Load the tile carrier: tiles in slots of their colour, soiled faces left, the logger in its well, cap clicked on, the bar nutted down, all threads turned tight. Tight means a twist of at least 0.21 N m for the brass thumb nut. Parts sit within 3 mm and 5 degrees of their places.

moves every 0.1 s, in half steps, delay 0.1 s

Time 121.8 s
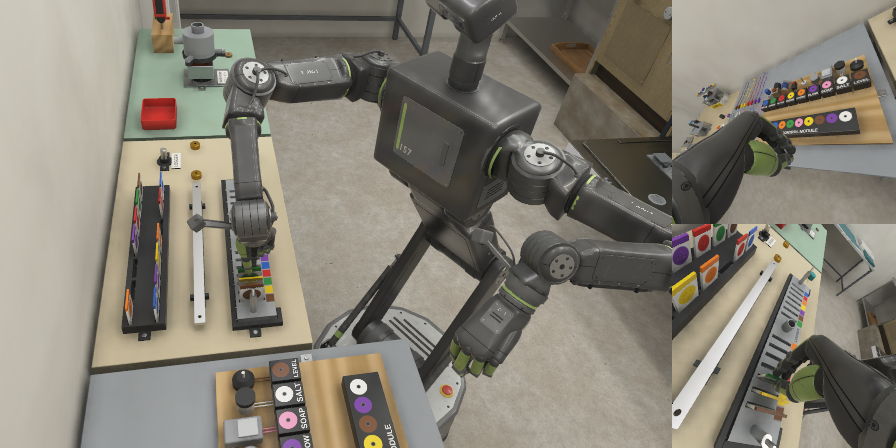C542 R474718448501599487495513599002t515536625i524553626m506555626r490540566l478539559e470639497 L570687373500600500575500567000t515458624i524450625m506450625r490458560l478460555e664646399

Rt500504499i500499500m500501500l501501498
Rt501499500i500501500m500501500
Ri500501500
Rm500501500
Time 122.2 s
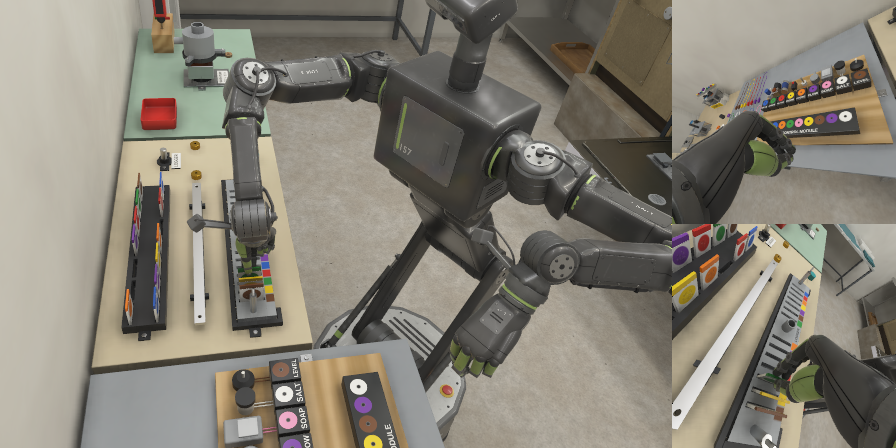C542 R474718448501599487495513599003t515537625i524553626m506556626r490541564l479540558e470639497 L570687373500600500575500567000t515458624i524450625m506450625r490458560l478460555e664646399

Rt500499500i500501500
hold
Rt500499500i500501500m500501500
Rt499499500
Ri500501500
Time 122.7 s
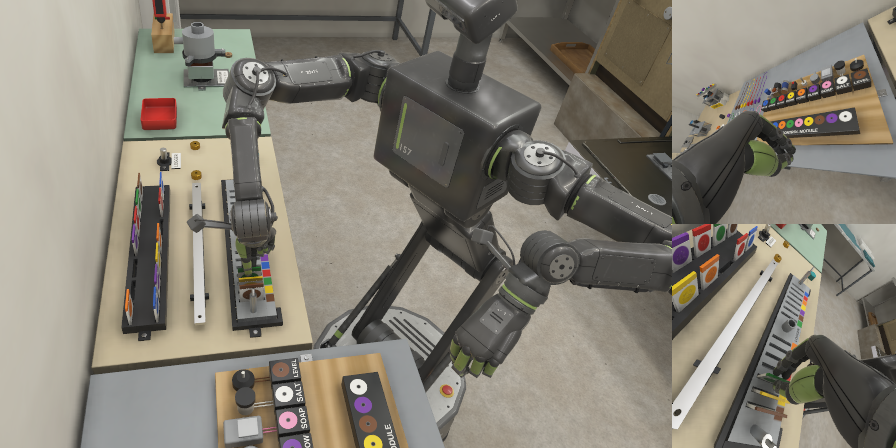C542 R474718448501599487495513599006t515535625i524554626m506558626r490541564l479540557e470639497 L570687373500600500575500567000t515458624i524450625m506450625r490458560l478460555e664646399

Rm500501500
Ri500501500
hold
Ri500501500m500501500
